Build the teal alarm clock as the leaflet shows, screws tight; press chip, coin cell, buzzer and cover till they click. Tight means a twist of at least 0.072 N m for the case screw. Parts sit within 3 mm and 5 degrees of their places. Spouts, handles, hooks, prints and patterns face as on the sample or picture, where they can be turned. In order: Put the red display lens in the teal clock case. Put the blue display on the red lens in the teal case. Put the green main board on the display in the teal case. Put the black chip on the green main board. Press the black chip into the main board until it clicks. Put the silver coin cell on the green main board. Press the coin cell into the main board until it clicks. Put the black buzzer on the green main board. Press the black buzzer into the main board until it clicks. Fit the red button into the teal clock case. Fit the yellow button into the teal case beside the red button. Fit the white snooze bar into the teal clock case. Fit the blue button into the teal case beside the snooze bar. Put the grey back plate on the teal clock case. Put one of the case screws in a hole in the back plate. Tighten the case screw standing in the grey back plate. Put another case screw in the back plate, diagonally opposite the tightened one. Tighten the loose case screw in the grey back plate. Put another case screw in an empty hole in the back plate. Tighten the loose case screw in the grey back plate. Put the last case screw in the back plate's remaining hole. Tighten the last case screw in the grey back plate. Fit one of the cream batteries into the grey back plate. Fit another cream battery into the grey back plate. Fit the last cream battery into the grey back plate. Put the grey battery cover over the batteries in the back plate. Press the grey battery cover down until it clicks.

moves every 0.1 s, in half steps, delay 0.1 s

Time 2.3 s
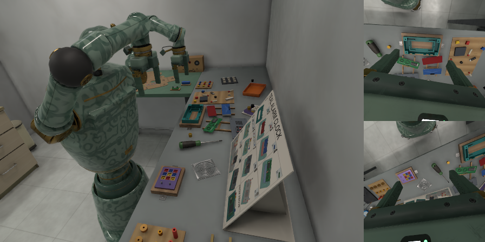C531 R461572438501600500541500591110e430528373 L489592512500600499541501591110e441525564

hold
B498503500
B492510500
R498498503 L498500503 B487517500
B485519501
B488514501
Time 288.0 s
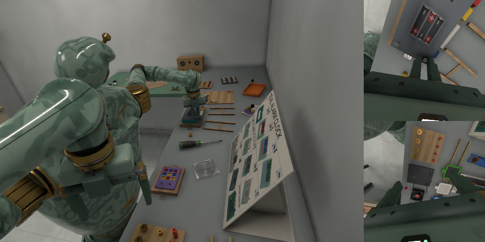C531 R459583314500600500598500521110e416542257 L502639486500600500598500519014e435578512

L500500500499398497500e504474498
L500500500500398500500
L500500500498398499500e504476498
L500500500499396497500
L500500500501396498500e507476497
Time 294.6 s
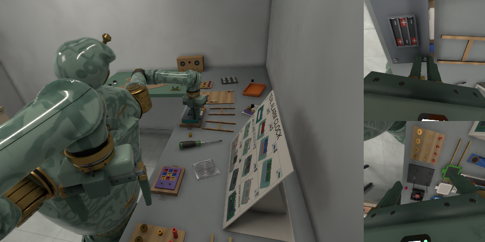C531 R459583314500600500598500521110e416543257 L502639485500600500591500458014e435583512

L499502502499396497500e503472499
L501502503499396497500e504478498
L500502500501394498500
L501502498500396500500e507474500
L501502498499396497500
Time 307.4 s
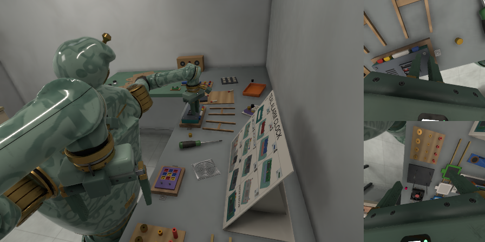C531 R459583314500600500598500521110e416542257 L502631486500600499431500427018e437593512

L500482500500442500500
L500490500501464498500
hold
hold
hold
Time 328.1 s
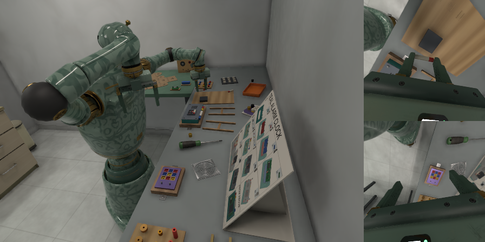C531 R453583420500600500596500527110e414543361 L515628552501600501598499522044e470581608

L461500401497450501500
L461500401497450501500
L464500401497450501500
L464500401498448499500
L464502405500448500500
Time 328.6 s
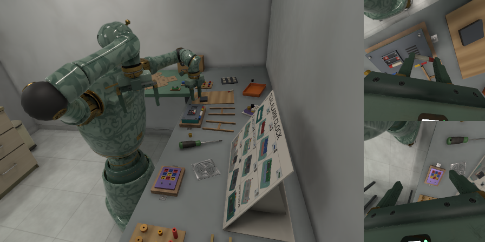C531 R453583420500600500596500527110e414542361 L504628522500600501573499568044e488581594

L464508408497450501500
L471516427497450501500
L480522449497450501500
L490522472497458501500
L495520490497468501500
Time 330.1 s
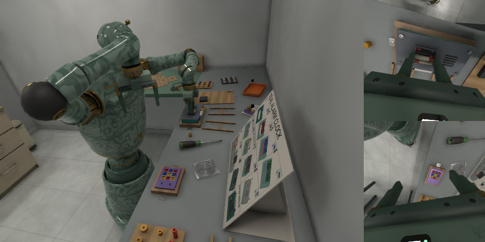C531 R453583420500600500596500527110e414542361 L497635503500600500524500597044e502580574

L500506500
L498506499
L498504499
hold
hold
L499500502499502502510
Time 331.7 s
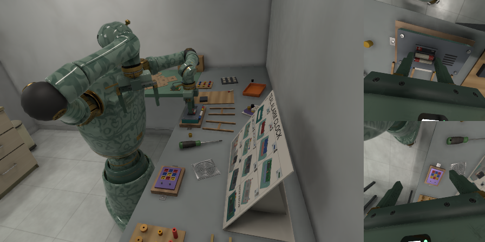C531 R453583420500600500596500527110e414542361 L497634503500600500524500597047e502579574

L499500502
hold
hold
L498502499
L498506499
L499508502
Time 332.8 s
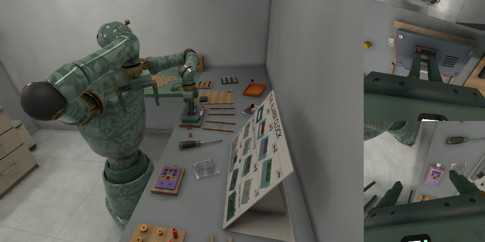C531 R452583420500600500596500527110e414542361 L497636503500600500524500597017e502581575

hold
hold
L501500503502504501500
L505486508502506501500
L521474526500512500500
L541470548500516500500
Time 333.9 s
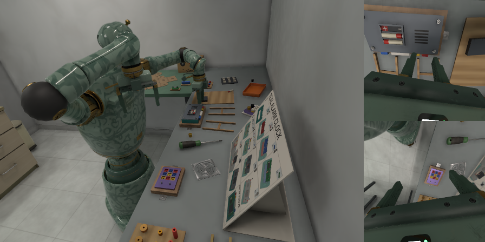C531 R453583420500600500596500527110e414542361 L513631520499600500542500591052e493580589

L569500578501518498500
L567500577500518500500
L570500576501520498500
L570500576503520499500
L568498575503518499500
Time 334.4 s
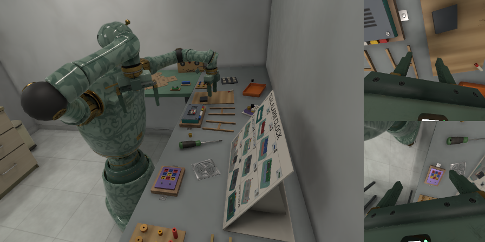C531 R453583420500600500596500527110e414542361 L532631541499600500558501581056e486582596

L568500575501518498500
L568500575501520498500
L568500575503520499500
L568502575503518499500
L568510572501518498500
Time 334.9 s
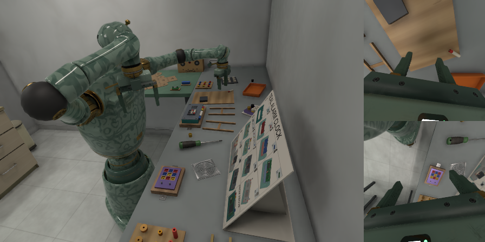C531 R453583420500600500596500527110e414542361 L551630563499600500572501569056e488583595

L564520567501520498500
L545530548501520498500
L528536527501520498500
L516530513501520498500
L505522503501518498500
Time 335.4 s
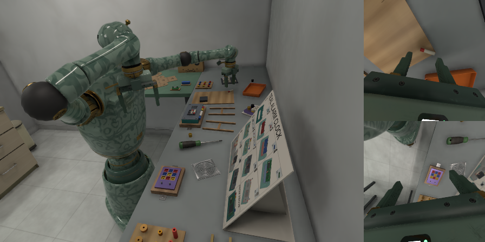C531 R453583420500600500596500527110e414542361 L565637578499600500584501555056e494587587

L501512498
hold
L501498498500500500500
hold
hold
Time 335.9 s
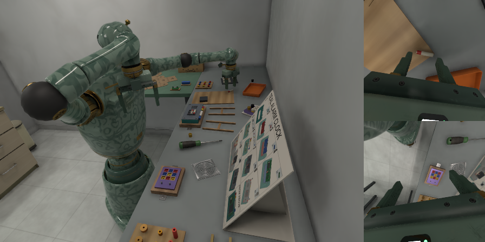C531 R453583420500600500596500527110e414542361 L566640579500600500588500548056e495588586

L500514500
L500528500
L499532502
L499530502
L500522500
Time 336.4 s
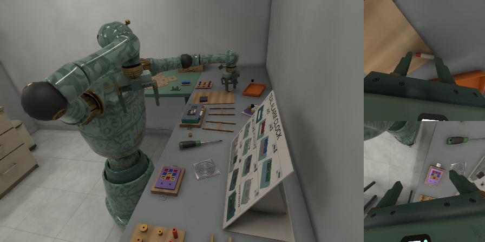C531 R453583420500600500596500527110e414542361 L567645579500600500588500548056e495590586

L500514500
L498506499
hold
hold
L499498502
L499490502
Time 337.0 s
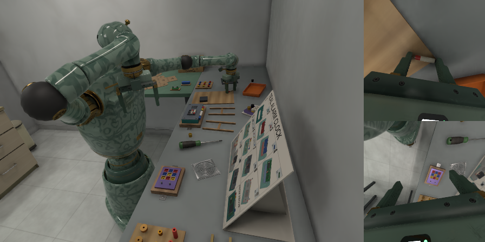C531 R453583420500600500596500527110e414542361 L567648579500600500588500548055e495591585

hold
L498494499501498498500
hold
L499498502
hold
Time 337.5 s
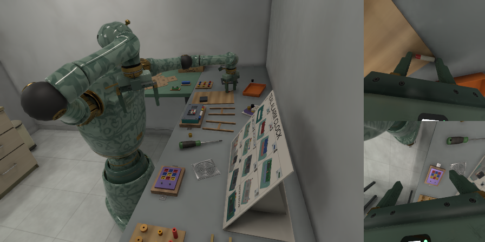C531 R453583420500600500596500527110e414542361 L567647579500600500587500549056e494591586

L499498502500500500483
hold
hold
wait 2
L498500499500500500494
L498490499
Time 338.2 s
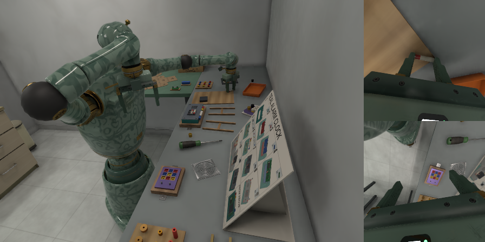C531 R453583420500600500596500527110e414542361 L567647579500600500587500549044e494591586

L500474500500498500500
L496452495500492500500
L485432486500486500500
L468426468500482500500
L449440446500480500500
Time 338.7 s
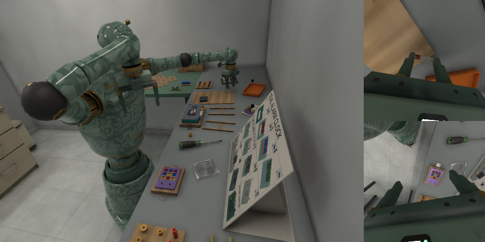C531 R453583420500600500596500527110e414542361 L565637577500600501584499554044e494587588

L433462431500480500500
L424484422497480501500
L423496420496480502500
L423498420498480503500
L422500418499480502500e492488509
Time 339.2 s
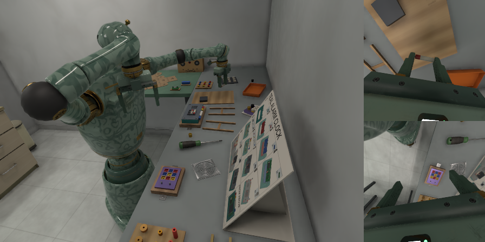C531 R453583420500600500596500527110e414542361 L548628559501600501573499569044e486583596

L422500418497480501500
L421498420497480501500
L422498418497480501500
L420500417499480502500
L420500417499480502500
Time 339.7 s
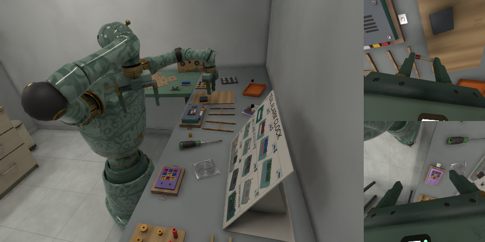C531 R453583420500600500596500527110e414542361 L527628538501600501558499581044e486581597

L420500417497480501500
L422498418497480501500
L422500418498480503500
L422504418498482503500
L430512428497482501500
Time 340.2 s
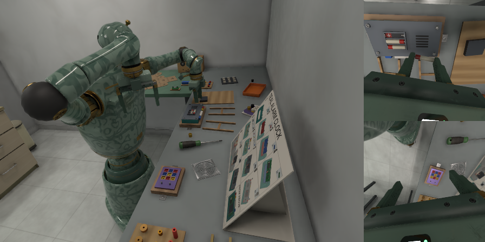C531 R453583420500600500596500527110e414542361 L506628516500600501542499591044e495579587

L447518446497480501500
L465524466499482502500
L480524483499486502500
L493516493497490501500
L498506499
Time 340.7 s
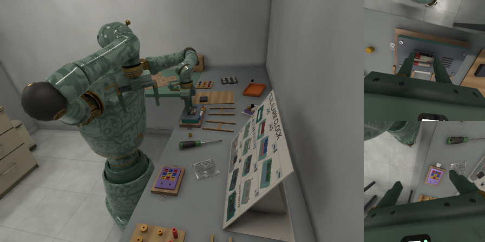C531 R453583420500600500596500527110e414542361 L494633504500600501527499596044e502579575

hold
hold
L500502500
L502504501
L502504501
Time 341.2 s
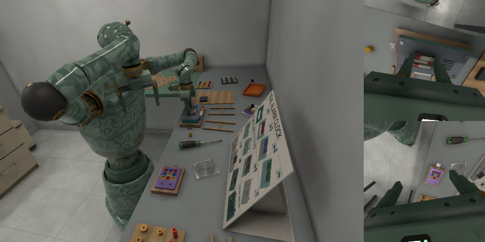C531 R453583420500600500596500527110e414543361 L494635503500600500524500597044e502580575

L500504500
L499504502
L497506501
L498506499
L500504500
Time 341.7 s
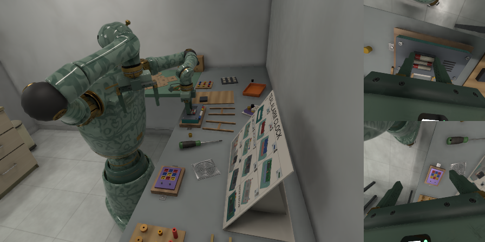C531 R453583420500600500596500527110e414543361 L494636504500600500524500597044e502581575

L500504500
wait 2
L500500500502500501510
L500498500502500501506
hold
L497496501
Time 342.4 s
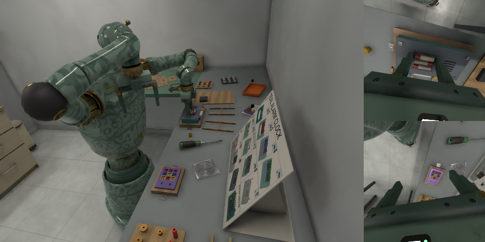C531 R453583420500600500596500527110e414543361 L494637503499600501524500597050e502581575

L497490501
L500486500
L500488500
L499494502499500497500
L499498502
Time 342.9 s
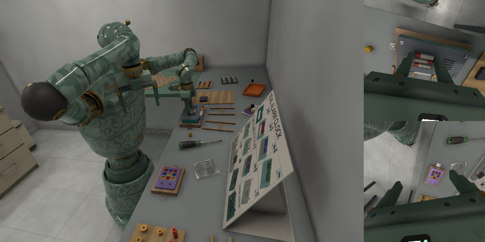C531 R453583420500600500596500527110e414543361 L494634503499600501524500597050e502579575

hold
hold
L500500500500500500467
hold
hold
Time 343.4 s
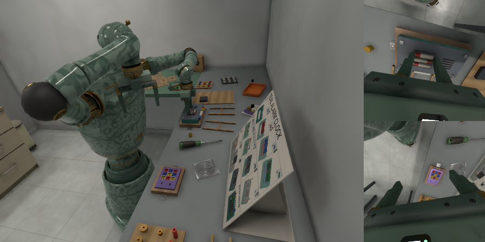C531 R453583420500600500596500527110e414543361 L494634503500600500524500597029e502579575

hold
hold
L499502502
L499506502
L498508499
L498510499
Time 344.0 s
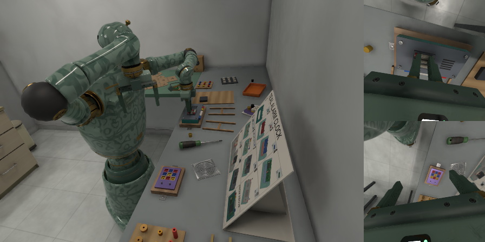C531 R453583420500600500596500527110e414543361 L494635504500600500524500597016e502580575

L500512500
L499514502
L499514502
L499516502
hold
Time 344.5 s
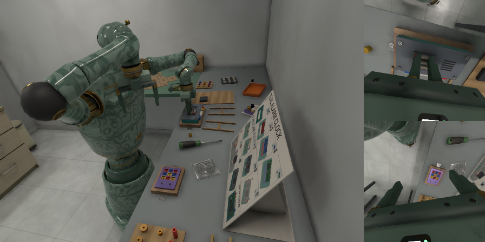C531 R452583420500600500596500527110e414542361 L494636503501600500524500597016e502580575

hold
L501500503
L503486509502498501500
L514472533
L525468561500496500500
L534478584500496500500
L540490593502496501540
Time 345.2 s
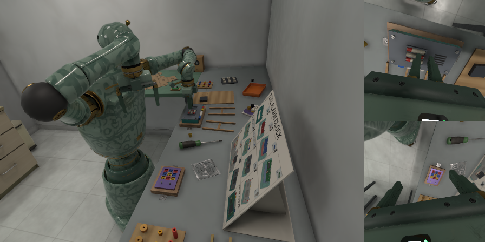C531 R452583420500600500596500527110e414543361 L497632511500600500522500597017e498578583

L542498596503496499540
L541500598503496499540
L540500600503496499521
L543502599502496501500
L541508595500494500500
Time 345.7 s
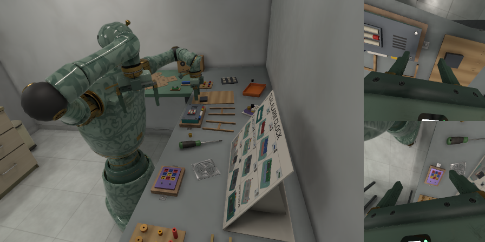C531 R453583420500600500596500527110e414543361 L508631537500600500519500598067e479580602

L538518589
L529528566503496499500
L518536542503496499500
L509532520501496498500
L502524508501496498500
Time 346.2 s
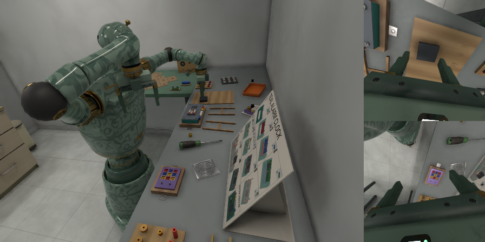C531 R453583420500600500596500527110e414543361 L517637557499600500514500599067e468581609

hold
L500502500
hold
hold
L502514501
L501530503498498499500
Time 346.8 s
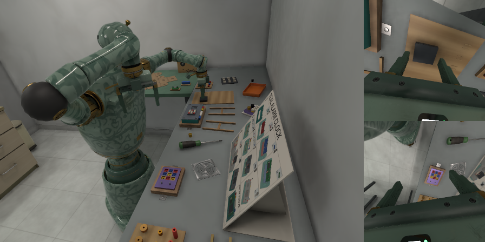C531 R453583420500600500596500527110e414543361 L517640558500600501513499599067e468581609

L501532503
L499528502
L498524499
L500516500
hold
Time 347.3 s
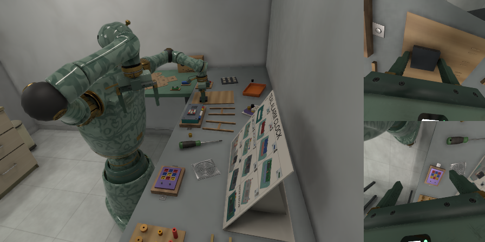C531 R453583420500600500596500527110e414543361 L518647558500600500512500599067e468582609

L499504502
hold
hold
L499496502
L499490502
L500490500
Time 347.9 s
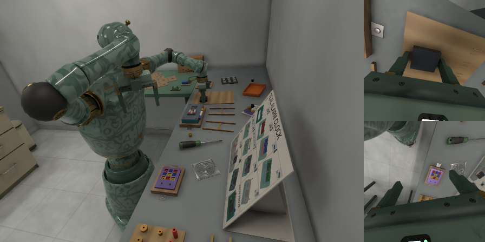C531 R453583420500600500596500527110e414543361 L518648558500600499512501599067e468582609

hold
hold
L500498500500500500481
hold
hold
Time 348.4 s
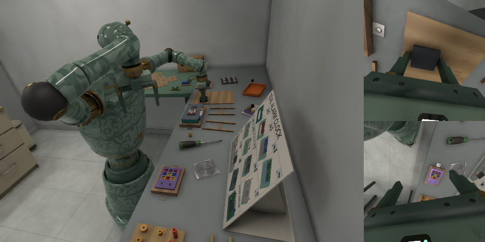C531 R453583420500600500596500527110e414543361 L518647558500600500512500599056e468582609

hold
L497500501
hold
L500496500
L500484500
L498468499
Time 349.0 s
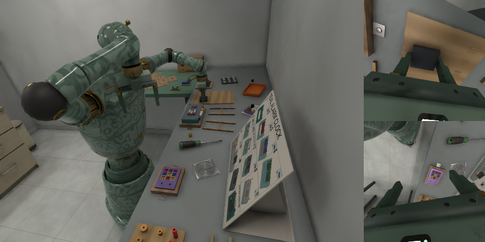C531 R453583420500600500596500527110e414543361 L518646558500600500512500599056e468582609

L495448492500502500500
L493432481500504500500
L487434458500504500500
L476442434500504500500
L469464418499504502500
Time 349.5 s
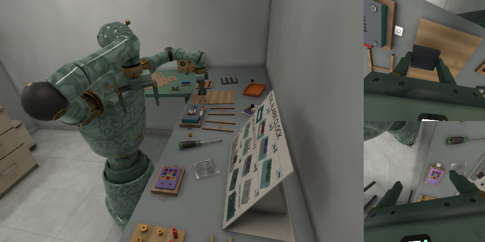C531 R453583420500600500596500527110e414542361 L515631551501600500514500599056e469581609

L468484410499504502500e557490463
L465496406499504502500
L465498403500504500500
L464500405499504502500
L464500405497504501500
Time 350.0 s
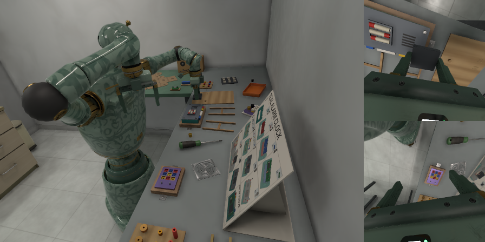C531 R453583420500600500596500527110e414543361 L506628526500600501518499598056e485578597

L465504406497504501500
L465510411497506501500
L473516430
L482522455499504502500
L489522476
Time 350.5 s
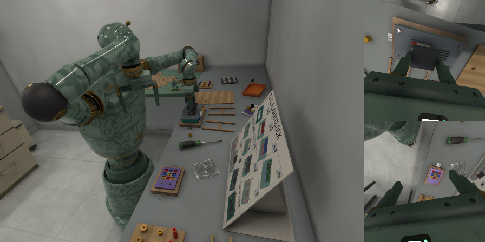C531 R453583420500600500596500527110e414543361 L498630505500600500522500598056e501577578

L497520491498504499500
L498510499
L499502502
hold
hold
L500504500
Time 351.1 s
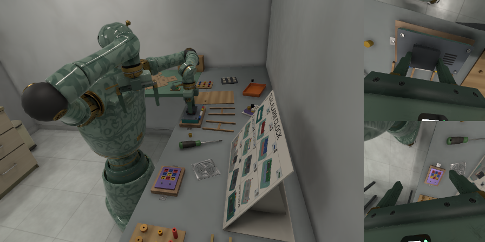C531 R453583420500600500596500527110e414543361 L497634503500600500524500597056e502579574

L500506500
L499506502
L497506501499498502500
hold
L500500500500500500500
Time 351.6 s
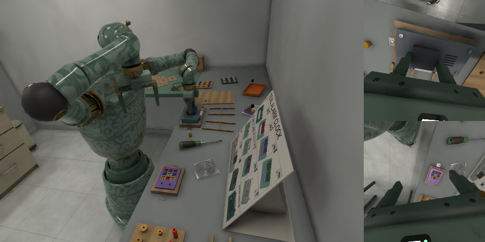C531 R453583420500600500596500527110e414543361 L497635503500600500524500597056e502580575

L499500502
hold
L500502500
hold
hold
L498500499
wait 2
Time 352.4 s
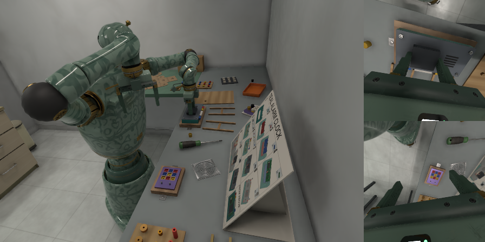C531 R453583420500600500596500527110e414543361 L497636502499600500524500597056e502581575

L499500502
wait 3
L500502500
L500504500500500500510
L500502500500500500506
hold
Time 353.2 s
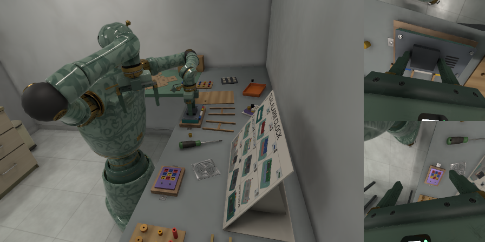C531 R453583420500600500596500527110e414543361 L497637503499600500524500597066e502581575

hold
hold
L500488500
L497478501
L497484501
L500494500501500498500
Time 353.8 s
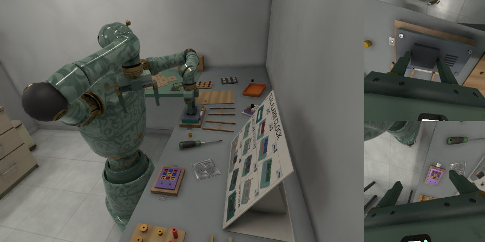C531 R453583420500600500596500527110e414543361 L497635503499600500524501597062e502580575

hold
hold
L497498501500500500462
hold
hold
